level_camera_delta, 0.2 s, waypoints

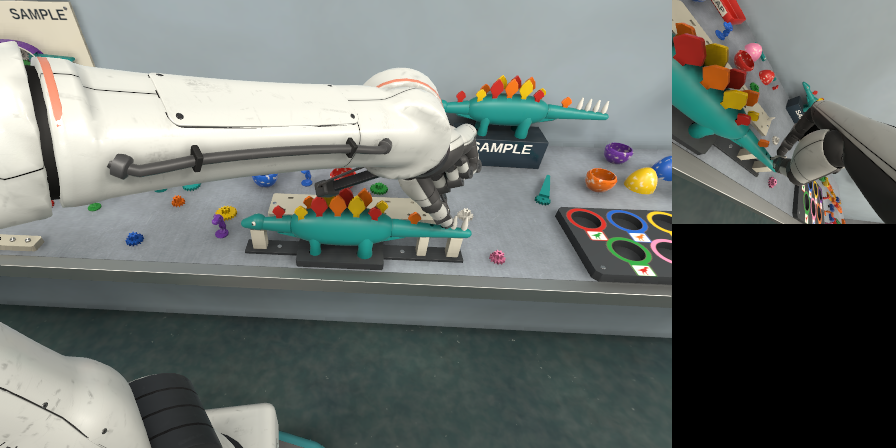R 177 392 491, 47 88 4, 10 -10 99, 0, tips 21 53 176, 23 78 178, 9 65 89, -15 61 79, -31 59 72. Base. Camera 491, 0 65 76, 100 -1 0

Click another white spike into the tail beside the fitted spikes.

R500503499t502514495i502487495m500500500r500500499l501500501
